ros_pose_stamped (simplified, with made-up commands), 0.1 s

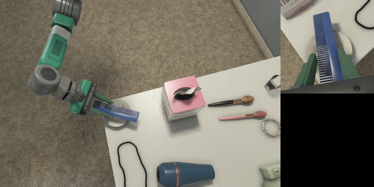R 563 -128 64, 37 63 -68, 87 -50 0, 39. Camera 767 -21 684, -34 4 -94, 25 97 -5
pose: {position: {x: 0.5635, y: -0.1276, z: 0.0638}, orientation: {x: -0.794, y: -0.458, z: -0.347, w: 0.199}}
gripper: {position: 0.0389}

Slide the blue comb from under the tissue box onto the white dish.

pose: {position: {x: 0.5635, y: -0.1276, z: 0.0538}, orientation: {x: -0.794, y: -0.458, z: -0.347, w: 0.199}}
gripper: {position: 0.0341}
